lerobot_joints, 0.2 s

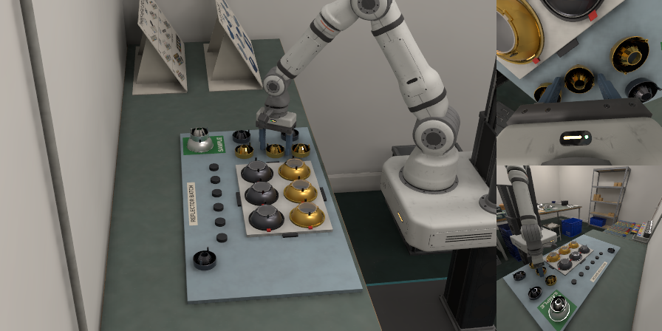R joints 27 26 118 0 36 -88, 467 -206 32, 0 0 -100, 87 -49 0, 70. Torso joints 420. Base. Camera 772 1612 1166, -10 -83 -54, -99 12 0
{"j1.pos": 26.9, "j2.pos": 25.9, "j3.pos": 118.3, "j4.pos": 0.1, "j5.pos": 35.8, "j6.pos": -87.6, "grip.pos": 64, "t1.pos": 419.9, "forward.pos": 0.0, "left.pos": 0.0, "turn_left.pos": 0.0}

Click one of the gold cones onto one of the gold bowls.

{"j1.pos": 26.9, "j2.pos": 25.9, "j3.pos": 118.3, "j4.pos": 0.1, "j5.pos": 35.8, "j6.pos": -87.6, "grip.pos": 47, "t1.pos": 419.9, "forward.pos": 0.1, "left.pos": 0.0, "turn_left.pos": 0.0}
